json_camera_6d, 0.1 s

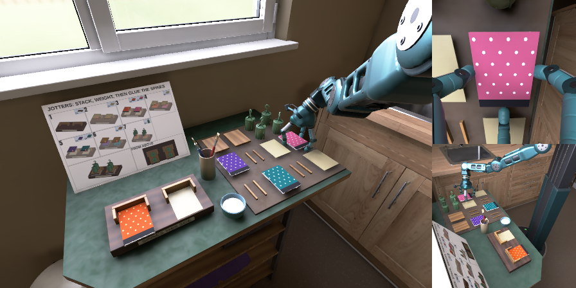R 341 -8 895, 2 81 58, 100 0 -4, 86, tips 0 -53 152, 46 27 153, -42 24 152. Base. Camera 551, -2 -81 -59
{"arm": {"position": [0.341, -0.008, 0.895], "rotation": [0.037, -0.585, 0.810, 0.999, 0.005, -0.042], "gripper": 0.086, "thumb": [0.000, -0.053, 0.152], "index": [0.046, 0.027, 0.153], "middle": [-0.042, 0.024, 0.152]}, "base": [0.000, 0.000, 0.000]}

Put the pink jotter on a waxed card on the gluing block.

{"arm": {"position": [0.341, -0.008, 0.895], "rotation": [0.037, -0.585, 0.810, 0.999, 0.005, -0.042], "gripper": 0.066, "thumb": [0.000, -0.045, 0.151], "index": [0.035, 0.021, 0.152], "middle": [-0.034, 0.019, 0.151]}, "base": [0.000, 0.000, 0.000]}
